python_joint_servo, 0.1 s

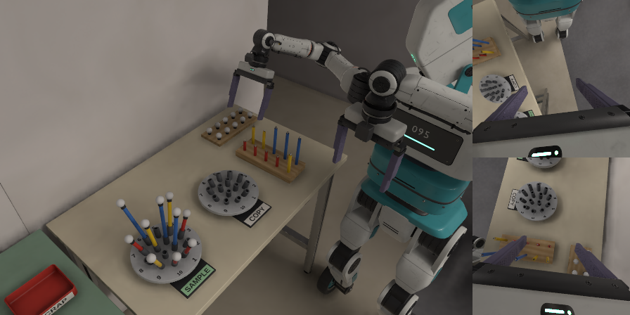R joints 100 124 -78 111 -78 90 -22, 263 -572 220, 39 8 -92, 18 -98 0, 128. L joints 129 6 -92 82 -52 97 -103, 372 -29 356, 0 0 -100, 0 100 0, 128. Torso joints 386. Base. Camera 1049 285 988, -50 -57 -65, -75 66 0
right.servo_j([1.753, 2.164, -1.357, 1.938, -1.370, 1.568, -0.381])
right.gripper.move(0.128)
left.servo_j([2.252, 0.113, -1.611, 1.434, -0.902, 1.696, -1.792])
left.gripper.move(0.128)
torso.move(0.386)
base.move(0.000, 0.000, 0.000)

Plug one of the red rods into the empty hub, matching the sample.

right.servo_j([1.752, 2.171, -1.376, 1.943, -1.375, 1.549, -0.387])
right.gripper.move(0.088)
